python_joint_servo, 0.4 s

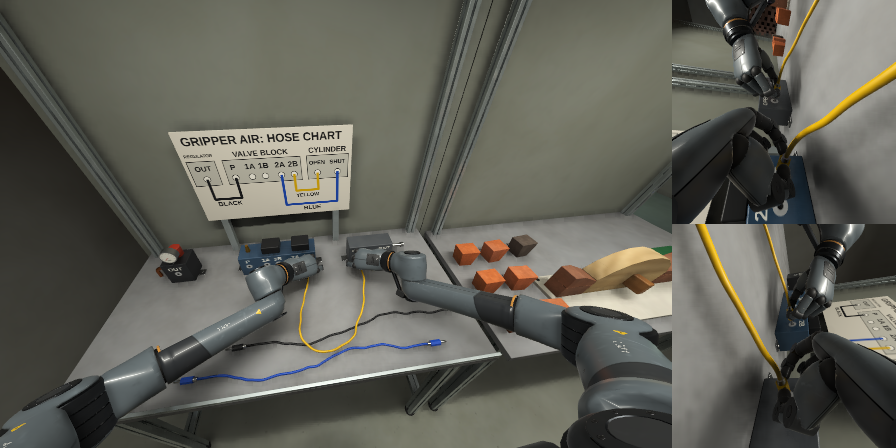R joints 30 59 -63 88 -4 4 14, 643 -185 43, 71 1 -70, 17 97 19, 3, tips 17 31 107, 25 57 110, 6 45 63, -14 43 56. L joints 36 34 -64 87 14 -17 -11, 645 -7 42, 70 -6 -71, -11 98 -19, 3, tips 16 -31 107, 25 -57 109, 6 -45 63, -14 -43 56. Torso joints 735. Base. Camera 135 -15 651, 76 -13 -64, -17 -99 0
right.servo_j([0.529, 1.022, -1.092, 1.538, -0.070, 0.076, 0.245])
right.gripper.move(0.003)
right.move_thumb(0.017, 0.031, 0.107)
right.move_index(0.025, 0.057, 0.110)
right.move_middle(0.006, 0.045, 0.063)
right.move_ring(-0.014, 0.043, 0.056)
left.servo_j([0.635, 0.602, -1.110, 1.518, 0.253, -0.290, -0.194])
left.gripper.move(0.003)
left.move_thumb(0.016, -0.031, 0.107)
left.move_index(0.025, -0.057, 0.109)
left.move_middle(0.006, -0.045, 0.063)
left.move_ring(-0.014, -0.043, 0.056)
torso.move(0.735)
base.move(0.000, 0.000, 0.000)

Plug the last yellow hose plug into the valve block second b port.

right.servo_j([0.548, 1.013, -1.105, 1.513, -0.063, 0.085, 0.247])
right.gripper.move(0.000)
right.move_thumb(0.020, 0.047, 0.100)
right.move_index(0.024, 0.040, 0.098)
right.move_ring(-0.013, 0.043, 0.056)
left.servo_j([0.654, 0.595, -1.118, 1.496, 0.269, -0.281, -0.196])
left.gripper.move(0.000)
left.move_thumb(0.018, -0.038, 0.105)
left.move_index(0.024, -0.049, 0.104)
left.move_ring(-0.014, -0.043, 0.057)
